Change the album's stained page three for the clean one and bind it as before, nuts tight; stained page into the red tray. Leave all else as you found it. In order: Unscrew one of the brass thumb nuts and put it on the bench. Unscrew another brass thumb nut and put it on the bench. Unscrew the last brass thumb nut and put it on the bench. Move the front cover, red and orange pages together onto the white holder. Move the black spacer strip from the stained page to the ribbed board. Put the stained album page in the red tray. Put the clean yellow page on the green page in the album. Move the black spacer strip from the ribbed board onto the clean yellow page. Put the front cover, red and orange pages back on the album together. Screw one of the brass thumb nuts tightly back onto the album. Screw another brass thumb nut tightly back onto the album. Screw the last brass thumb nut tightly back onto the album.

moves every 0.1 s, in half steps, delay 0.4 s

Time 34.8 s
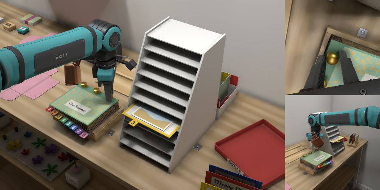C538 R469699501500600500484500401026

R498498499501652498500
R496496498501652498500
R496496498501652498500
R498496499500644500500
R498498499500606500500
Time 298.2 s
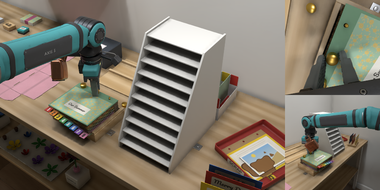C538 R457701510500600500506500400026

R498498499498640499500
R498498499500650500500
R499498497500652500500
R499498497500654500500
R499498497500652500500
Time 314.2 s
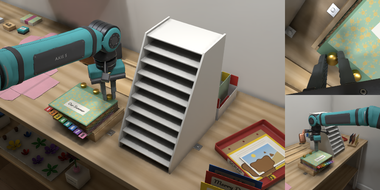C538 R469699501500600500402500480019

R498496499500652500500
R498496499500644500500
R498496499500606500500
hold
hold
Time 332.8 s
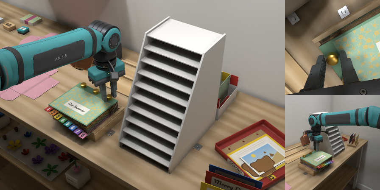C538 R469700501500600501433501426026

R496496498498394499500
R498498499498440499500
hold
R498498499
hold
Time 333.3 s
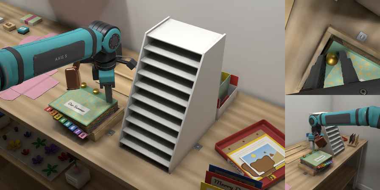C538 R469700501500600501519501402026

hold
R498496499500546500474
R498496499500594500500
R498496499500634500500
R498496499500648500500
R498496499500650500500
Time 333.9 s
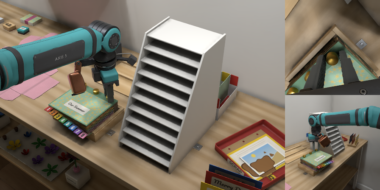C538 R469700501500600500535500406024

R499496497500652500500
R499496497500652500500
R499496497500652500500
R498496499500652500500
R498496499500652500500
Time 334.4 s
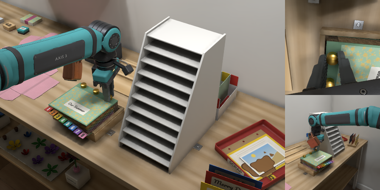C538 R469700501500600500449500414020

R496496498500652500500
R496496498500652500500
R496496498500652500500
R496496498500652500500
R498496499498652499500
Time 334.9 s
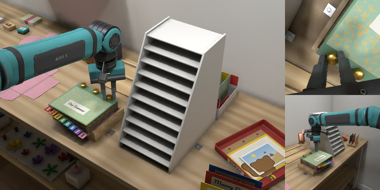C538 R469700501500600500400500490020

R498496499498636499500
R498496499498560499500
R498496499500468500510
R498496499500394500506
R496496498500360500500
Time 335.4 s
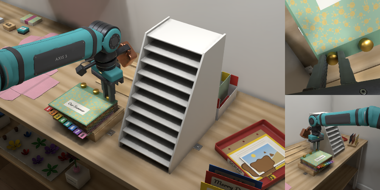C538 R469700501500600500442500581020

R498498499500350500500
R498498499500348500500
R498498499500348500500
R499498497500348500500
R499496497500348500500
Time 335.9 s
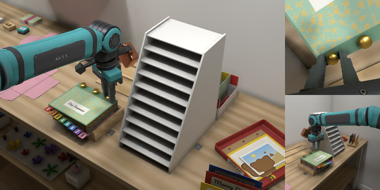C538 R469700501500600500433500574026

R499496497502348501500
R498496499502348501500
R498498499500348500500
R498498499500348500500
R498498499498348499500
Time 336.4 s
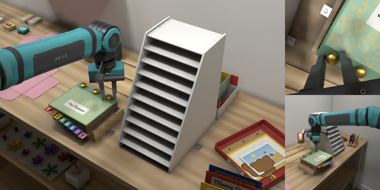C538 R469700501500600500402500480026

R498498499500348500500
R498498499500364500500
R498498499500440500500
R498498499498532499474
R498496499498606499500
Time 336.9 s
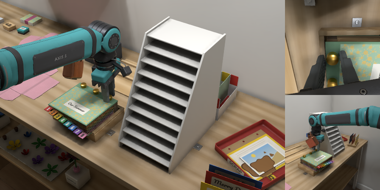C538 R469700501500600500469501405026

R498496499500640500500
R498496499500650500500
R498496499500652500500
R498496499500652500500
R498496499500652500500
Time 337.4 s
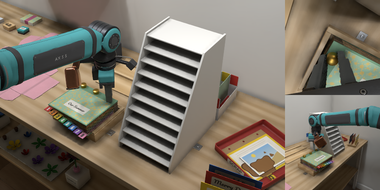C538 R469700501500600500488500401020

R498496499500652500500
R498496499501652498500
R498496499501652498500
R498496499501652498500
R498496499501652498500
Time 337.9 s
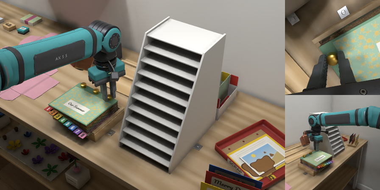C538 R469700501500600500413500451020

R498496499501652498500
R498496499501652498500
R498496499498644499500
R498496499498606499500
R498496499498560499500
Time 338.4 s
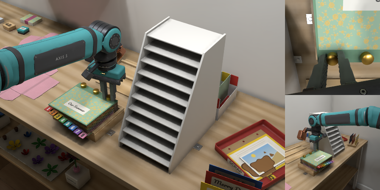C538 R469700501500600500414500550020

hold
hold
hold
hold
R499496497500454500510
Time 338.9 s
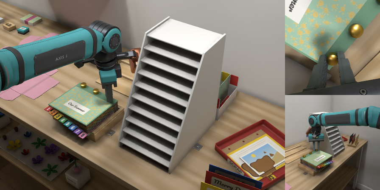C538 R469700501500600500482500598020

R499496497500408500506
R499498497500368500500
R498498499500354500500
R498498499500348500500
R498498499500348500500
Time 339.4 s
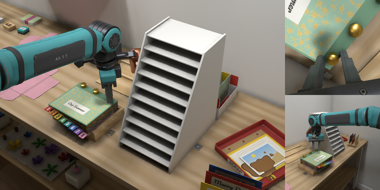C538 R469700501500600500467500594026

R498498499502348501500
R498498499502348501500
R498496499502348501500
R498496499500348500500
R498496499500348500500
